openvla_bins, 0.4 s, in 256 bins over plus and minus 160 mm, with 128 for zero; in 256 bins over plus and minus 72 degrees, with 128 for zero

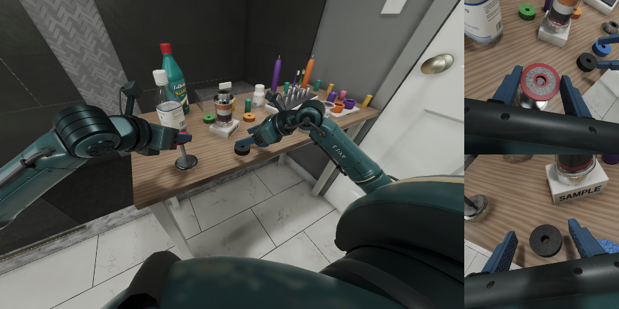R 47 -61 527, -70 18 69, 50 -57 65, 75. L -150 -52 429, 30 -9 95, 93 23 -27, 55. Base. Head -23 42. Camera 372, 0 -74 -67

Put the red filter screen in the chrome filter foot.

128 128 128 128 128 128 174 128 159 155 128 128 128 106 128 128 128 128 128
